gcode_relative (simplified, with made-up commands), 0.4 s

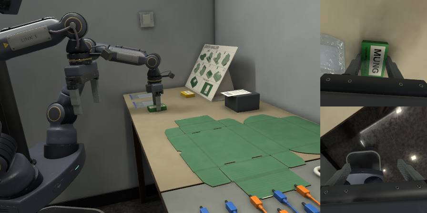R 411 -172 980, 0 0 -100, 0 -100 0, 110. L 508 316 817, 0 0 -100, 44 -90 0, 54. Base. Camera 774 -829 1173, -20 93 -29, 98 19 -8

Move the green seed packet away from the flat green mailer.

T2 G91 G1 X0.0 Y0.0 Z0.0 A0.0 B0.0 C0.0 S79.5
